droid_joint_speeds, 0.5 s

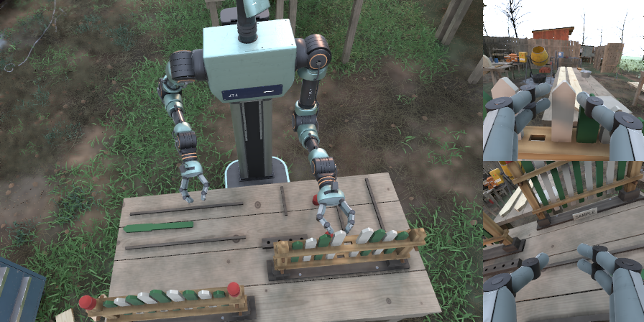R joints -40 23 137 0 -35 127, 414 -262 197, 87 8 -48, -5 -97 -25, 38, tips 0 -28 145, 12 27 146, -12 26 146. L joints 2 -4 110 0 -22 86, 650 221 337, 100 0 1, 0 -100 0, 35, tips 0 27 145, 12 -25 146, -12 -25 146. Torso joints 752. Base. Camera 1030 -41 1323, -56 -2 -82, 7 99 -8

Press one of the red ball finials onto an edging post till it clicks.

[0.00, 0.00, 0.00, 0.00, 0.00, -0.01, 0.70, 0.000, 0.000, 0.000, 0.000, 0.000, 0.000, 0.000, 0.000, 0.000, -0.22, -0.01, 0.31, -0.01, -0.48, -0.05, 0.70, 0.000, 0.000, 0.000, 0.000, -0.002, 0.000, 0.000, -0.002, 0.000, 0.000, 0.000, 0.000, 0.000]
